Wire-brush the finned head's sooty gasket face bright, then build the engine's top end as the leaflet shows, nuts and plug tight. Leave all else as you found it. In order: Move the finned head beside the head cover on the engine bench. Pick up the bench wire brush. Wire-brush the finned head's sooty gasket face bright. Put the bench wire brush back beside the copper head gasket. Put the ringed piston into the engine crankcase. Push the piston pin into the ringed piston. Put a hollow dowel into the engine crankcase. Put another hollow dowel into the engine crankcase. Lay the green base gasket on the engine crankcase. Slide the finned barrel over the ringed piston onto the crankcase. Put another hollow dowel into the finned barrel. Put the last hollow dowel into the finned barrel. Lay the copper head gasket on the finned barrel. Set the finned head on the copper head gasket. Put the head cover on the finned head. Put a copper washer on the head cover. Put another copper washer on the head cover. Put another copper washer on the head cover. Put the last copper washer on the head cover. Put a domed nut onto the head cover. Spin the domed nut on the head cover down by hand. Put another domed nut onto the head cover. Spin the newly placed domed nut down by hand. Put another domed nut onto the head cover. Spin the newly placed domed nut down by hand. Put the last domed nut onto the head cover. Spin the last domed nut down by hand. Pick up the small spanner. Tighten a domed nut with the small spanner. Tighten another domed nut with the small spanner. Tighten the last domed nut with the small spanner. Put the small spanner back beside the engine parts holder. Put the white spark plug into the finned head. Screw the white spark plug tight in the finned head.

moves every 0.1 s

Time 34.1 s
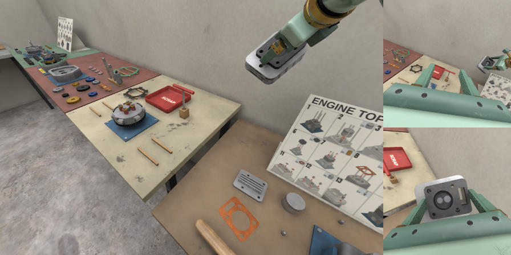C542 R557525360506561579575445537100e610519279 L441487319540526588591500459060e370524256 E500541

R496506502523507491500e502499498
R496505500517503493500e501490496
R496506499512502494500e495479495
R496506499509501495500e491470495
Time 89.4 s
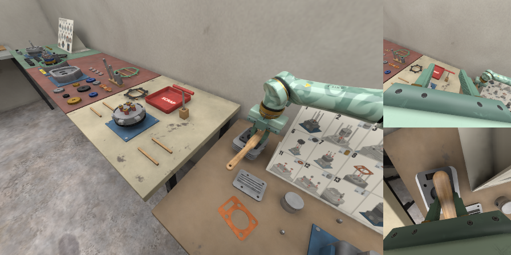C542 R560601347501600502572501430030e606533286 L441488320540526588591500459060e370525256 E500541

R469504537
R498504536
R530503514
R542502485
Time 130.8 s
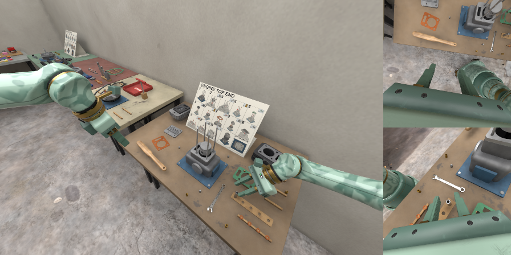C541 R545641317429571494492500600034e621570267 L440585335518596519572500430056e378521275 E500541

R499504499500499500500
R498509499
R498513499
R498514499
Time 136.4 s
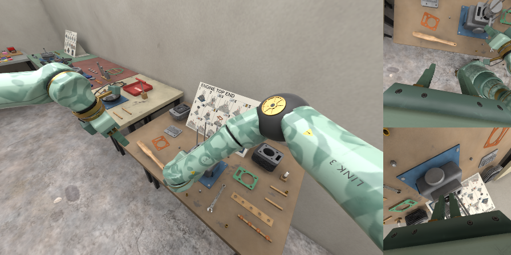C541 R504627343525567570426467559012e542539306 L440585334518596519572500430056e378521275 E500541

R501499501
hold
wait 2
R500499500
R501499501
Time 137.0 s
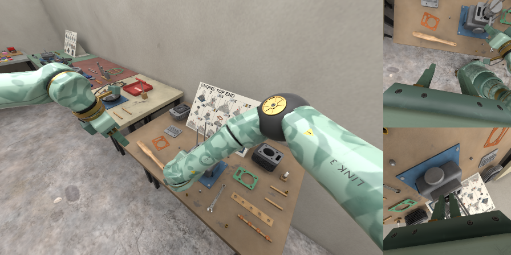C541 R504627343525567570426467558012e542538306 L440585334518596519572500430056e378521275 E500541

R502499502
R503499502
R503499503
R503500503
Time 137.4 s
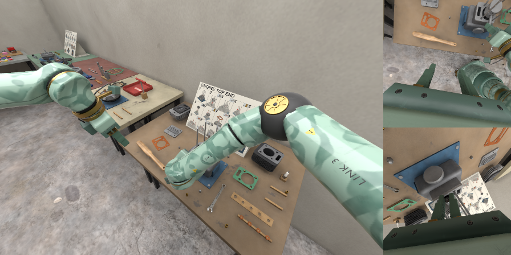C541 R505627345525567570426467558012e543538306 L440585334518596519572500430056e378521275 E500541

R503500504
R504499504
R504499503
R503499503e506503501
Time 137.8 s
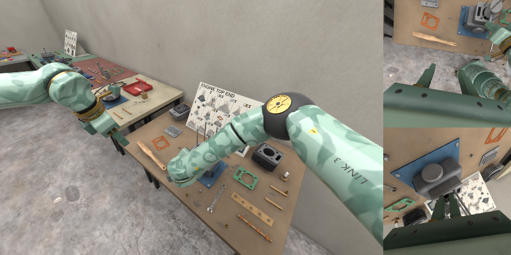C541 R506627346525567570426467558012e544538306 L440585334518596519572500430056e378521275 E500541

R503500503e506504501
R503500503e504500500
R503499503
R503499503
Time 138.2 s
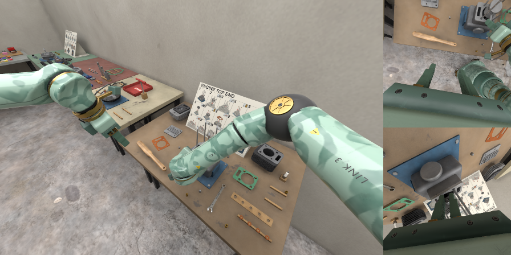C541 R508627348525567570426467558012e546539307 L440585335518596519572500430056e378521275 E500541

R504500503
R504500504
R504499504
R504499503
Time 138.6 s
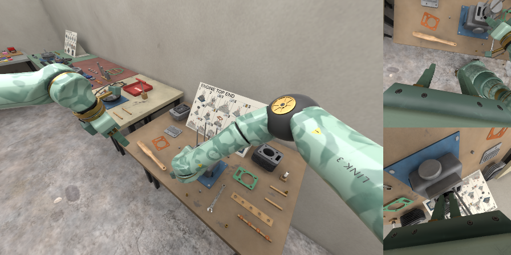C541 R509627350525567570426467558012e547539307 L440585335518596519572500430056e378521275 E500541

R504499503
R504500503
R503500502
hold
hold
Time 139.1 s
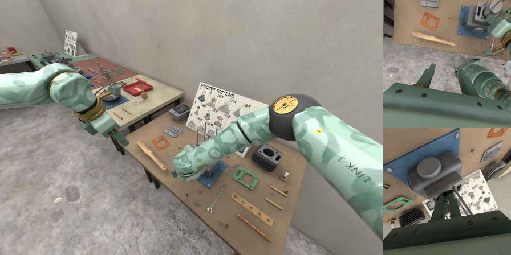C541 R510627351525567570426467558012e548539307 L440585335518596519572500430056e378521275 E500541

R501499500500500500510
hold
hold
hold
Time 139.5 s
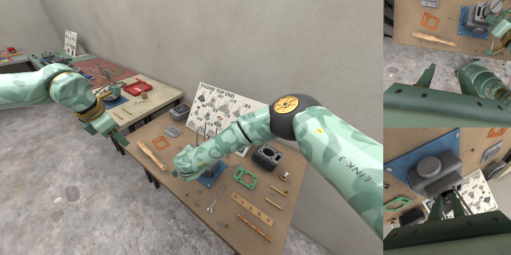C541 R510627351525567570426467558022e549539307 L440585335518596519572500430056e378521275 E500541

hold
hold
R499499497
R496500494
R493500492501500501500
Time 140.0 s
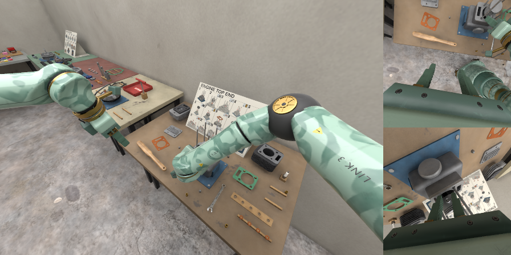C541 R509627349525567570426467558022e548539307 L440585335518596519572500430056e378521275 E500541

R493500491
R495499492
hold
hold
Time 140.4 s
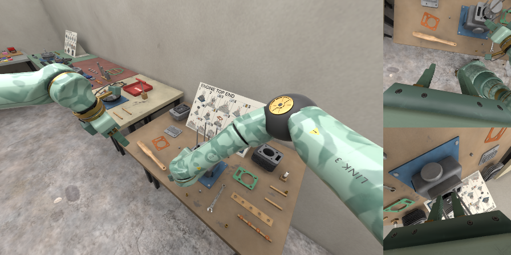C541 R507627347524567570426466558022e546539307 L440585335518596519572500430056e378521275 E500541

R500500500500500500479
hold
hold
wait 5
R501499501
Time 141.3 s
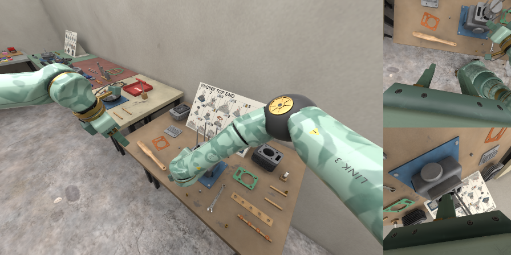C541 R507627347524567570426466558000e546539307 L440585335518596519572500430056e378521275 E500541

R502499502
R503499503
R503499503
R503500503
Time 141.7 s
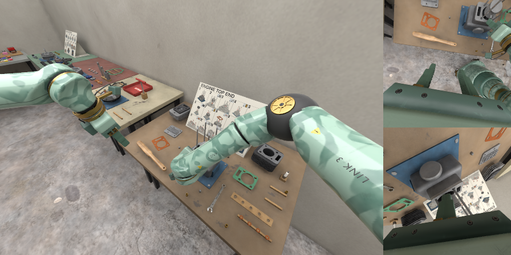C541 R508627348524567570426466558000e547539307 L440585335518596519572500430056e378521275 E500541

R503500503
R503500503
R503499503
R503499503
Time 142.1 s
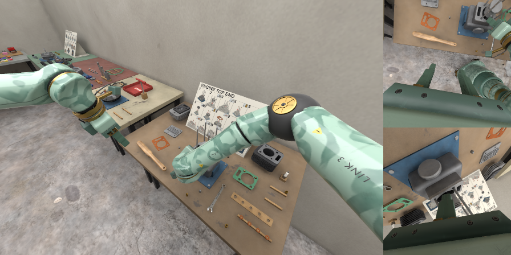C541 R509627350524567570426466558000e548539307 L440585335518596519572500430056e378521275 E500541

R503499503
R503500503
R503500503
R503499503
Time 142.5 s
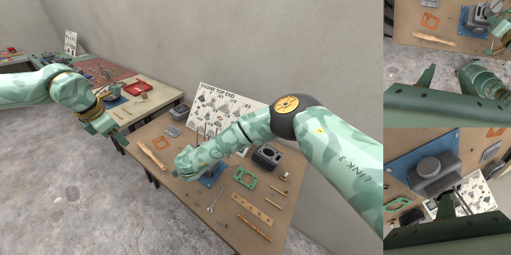C541 R510627351524567570426466558000e549539307 L440585335518596519572500430056e378521275 E500541

hold
hold
hold
R497496496
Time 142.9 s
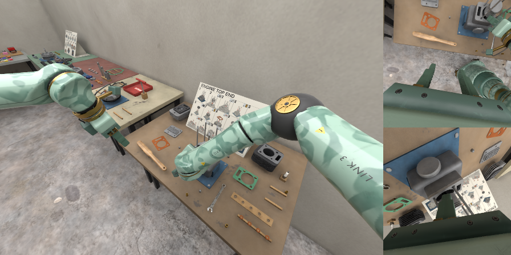C541 R510627351524568570426466558000e549539307 L440585335518596519572500430056e378521275 E500541

R492492489500501500500
R487489481498500503500
R487489476495500508500
R494495475488501518500
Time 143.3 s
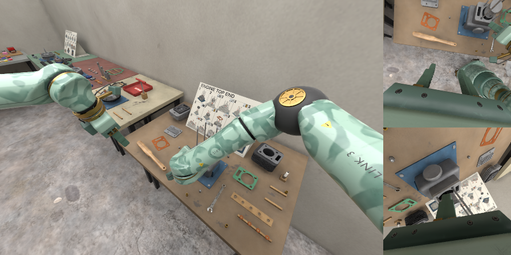C541 R506623344520571567428464559000e549536307 L440585335518596519572500430056e378521275 E500541

R503501478481501528500
R508504480478502534500
R510505481477503535510
R511505481477505534508
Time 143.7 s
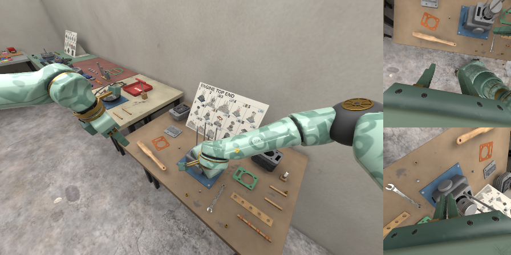C541 R508625334482590539452457576010e579541305 L440585335518596519572500430056e378521275 E500541

R512504481477506533505
R513504483479507530500
R514503486480507527504
R514503488482507524500
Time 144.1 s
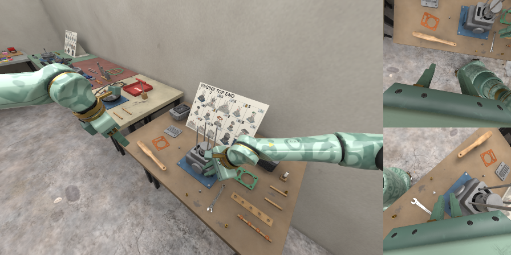C541 R513626328452586519474466590015e602552294 L440585335518596519572500430056e378521275 E500541

R513502490484507521504
R514502490485508519500
R516502491485509518505
R519503491484512519500
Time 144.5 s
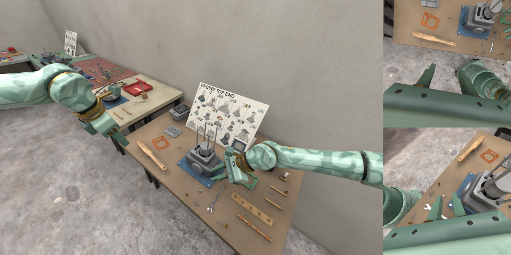C541 R520627324429570507496486599024e613559284 L440585335518596519572500430056e378521275 E500541

R524504492483516519505
R532505494485524519500
R539506498488531517500
R541507502493535513500
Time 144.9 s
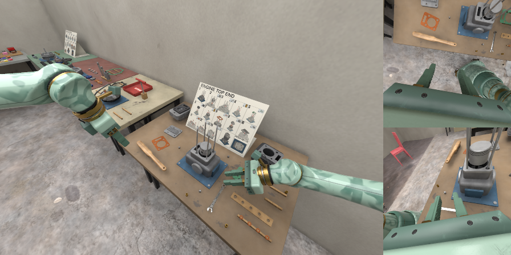C541 R534629323419553525534508594029e623566266 L440585335518596519572500430056e378521275 E500541

R541507505497536510500
R540507507499537508500
R542507508499537506500
R543508508498537506500
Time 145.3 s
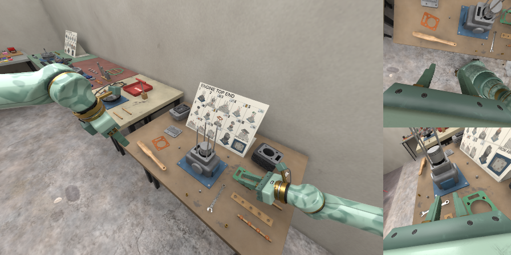C541 R552633326438547563576516563029e629567251 L440585335518596519572500430056e378521275 E500541

R545509507497538507500
R547511505495539507500
R548513504493538506500
R546514502491537504500
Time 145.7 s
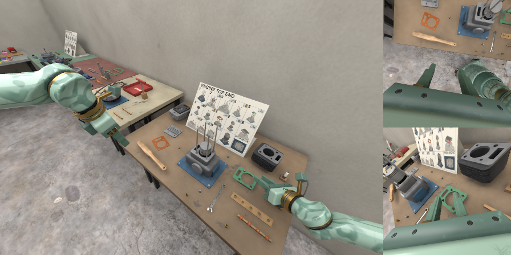C541 R572638328476550583596526512029e630568245 L440585335518596519572500430056e378521275 E500541

R542515500489535503500
R539515498487534502500
R537515496486533501500
R535514494486533498500
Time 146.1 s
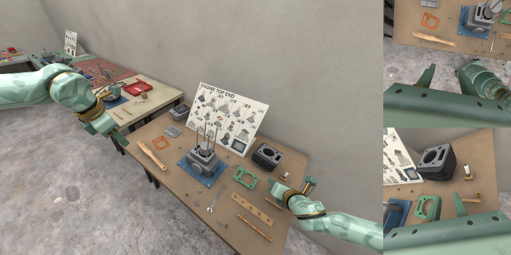C541 R589644327514565574589524462029e629571245 L440585335518596519572500430056e378521275 E500541

R533513493486531496500
R528511493488528496500
R522509494490524496500e488515514
R516506496492519496500
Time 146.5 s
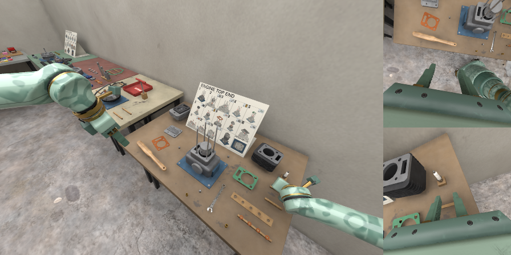C541 R600648324541574554572510431029e625577249 L440585335518596519572500430056e378521275 E500541

R511504497494514496500
R508502498496510496500
R506502499497507497500
R503501499498505498500
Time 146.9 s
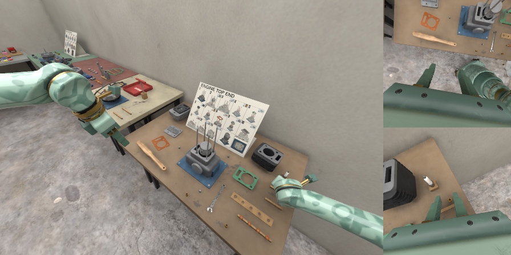C541 R604650322553574540559501420029e621581252 L440585335518596519572500430056e378521275 E500541

R502500499
R501500500500501500500
R501500500500501500500
hold
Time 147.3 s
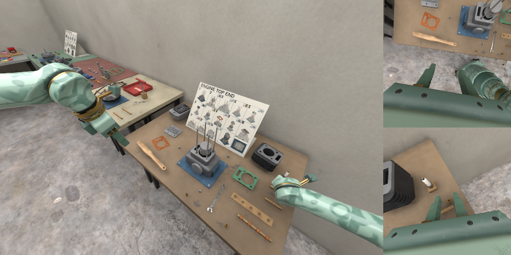C541 R604650322555574539558500418029e621582253 L440585335518596519572500430056e378521275 E500541

hold
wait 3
R500501500
R500503499
R500505499
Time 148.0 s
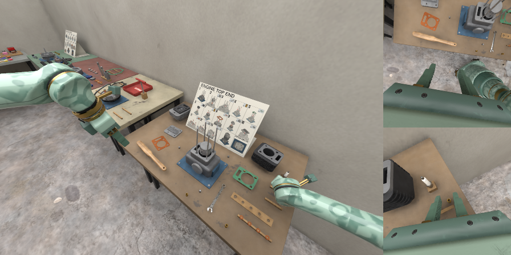C541 R604651322555574539558500418029e620582253 L440585335518596519572500430056e378521275 E500541

R500506499
R500506499
R500505499
R500505499
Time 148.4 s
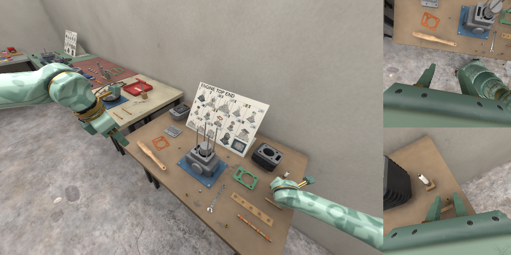C541 R604654322555574538557500418029e620583253 L440585335518596519572500430056e378521275 E500541

R500504499
R500504500
R500504500
R499504500
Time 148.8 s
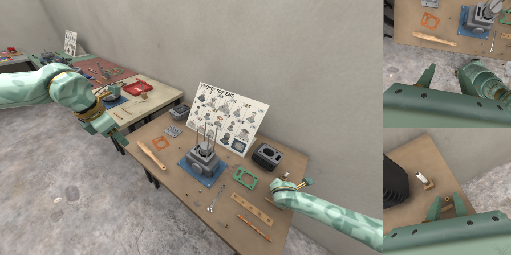C541 R604655322555574538557500418029e619584253 L440585335518596519572500430056e378521275 E500541

R499503500
R500503500
R501502499
R500502499
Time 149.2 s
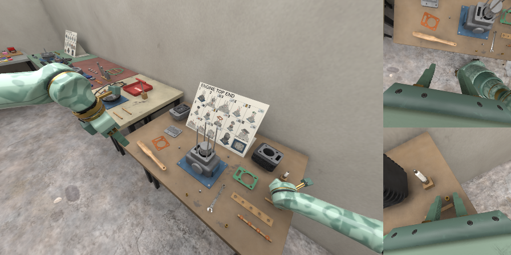C541 R604657322555574539558500418028e618584253 L440585335518596519572500430056e378521275 E500541

R500503499
R500500500
hold
hold
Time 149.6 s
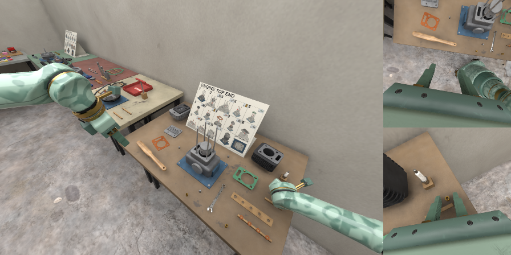C541 R604657322555574538558500418029e618584253 L440585335518596519572500430056e378521275 E500541

hold
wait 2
R501498499
R501497499500500500471
R500497500
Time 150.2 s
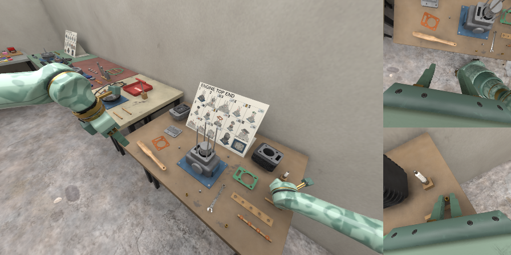C541 R604656322555574538558500418009e619584253 L440585335518596519572500430056e378521275 E500541

hold
hold
hold
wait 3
R500493499
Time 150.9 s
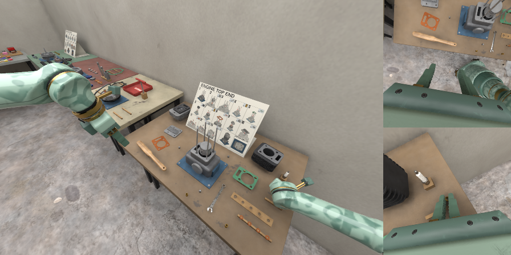C541 R604656322555574538558500418009e619584253 L440585335518596519572500430056e378521275 E500541

R499485500501499500500
R495475504504494501500
R490468510508487503500
R482463517514478504500
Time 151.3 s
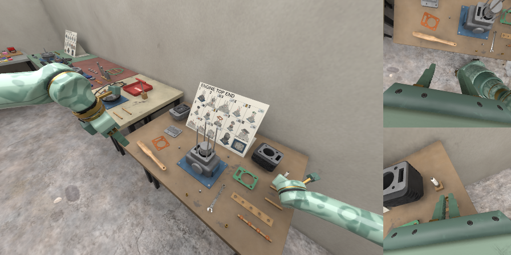C541 R601645325547572551567508427009e623579251 L440585335518596519572500430056e378521275 E500541

R474461522518472504500
R469460524520469503500
R466460525520467502500
R463459525520467500500
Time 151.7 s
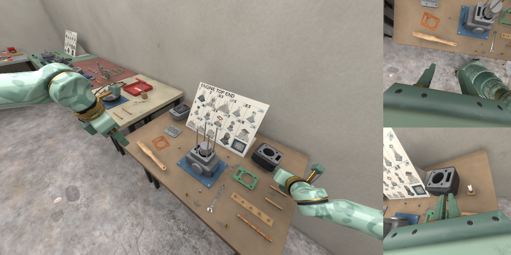C541 R588628335514554583591527467009e630569247 L440585335518596519572500430056e378521275 E500541

R460458524520468500500
R459459523517469500500
R458460522515469500500
R459462521512471501500
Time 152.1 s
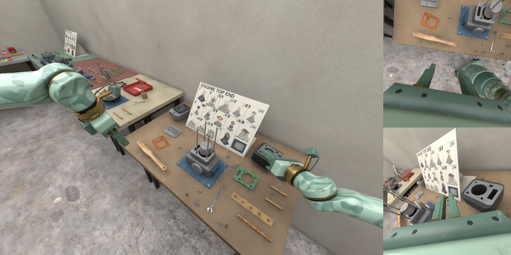C541 R571611345475534591594530515009e632564248 L440585335518596519572500430056e378521275 E500541

R461466519508472502500
R462468517505473502500
R461469516504473501500
R460470515503472499500
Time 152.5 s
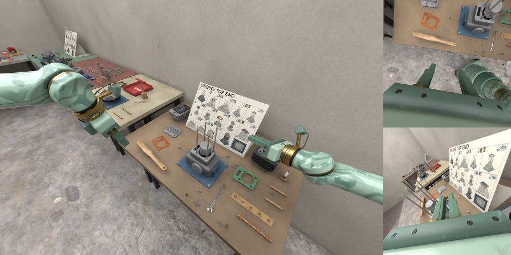C541 R555598352441526576580530552009e630562254 L440585335518596519572500430056e378521275 E500541

R459470514503471496500
R461473512503471493500
R462476510503471490500
R465481508503472485500e478480542
